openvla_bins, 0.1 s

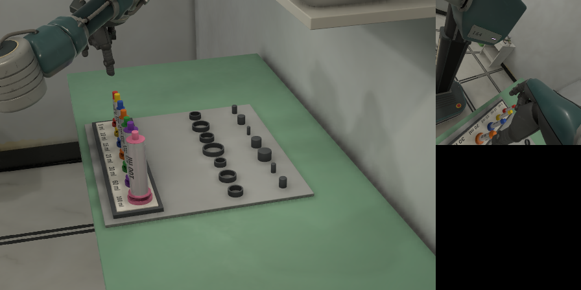R -253 -179 1525, -5 84 55, -63 -45 63, 59, tips 15 -4 125, 15 98 126, 6 44 74, -10 40 66, -21 39 60. Camera 805, -2 -89 -46

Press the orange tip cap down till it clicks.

128 128 128 128 128 128 191 128 128 128 128 128 128 128 128 128 128 128 128 128 128 128
